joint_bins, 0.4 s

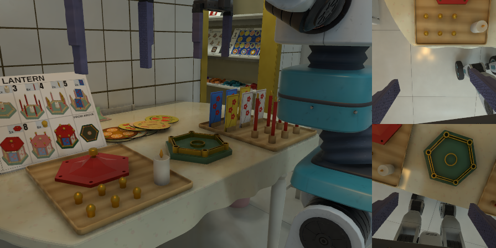R joints 115 9 -91 94 -65 91 -94, 372 28 346, 0 0 -100, 0 -100 0, 128. L joints 31 109 -12 119 114 -99 25, 295 430 344, 0 0 -100, 0 -100 0, 128. Torso joints 393. Base. Camera -141 758 391, 62 -74 -28, -76 -64 1

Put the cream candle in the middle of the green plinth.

128 128 128 128 128 128 128 255 130 129 126 129 128 128 128 255 128 132 128 112
